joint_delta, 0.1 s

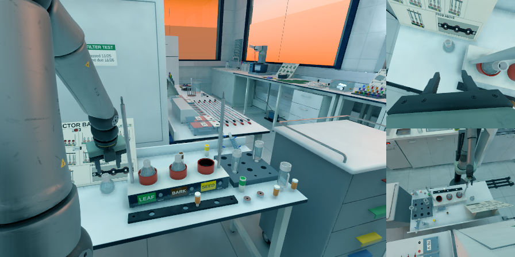R joints 23 4 15 136 22 23 -46, 434 -20 194, 34 12 -93, 33 -94 0, 53. Torso joints 466. Base. Camera -201 -156 569, 90 -25 -36, -26 -97 1

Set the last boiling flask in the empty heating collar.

R432570491461408457655500 B500500500
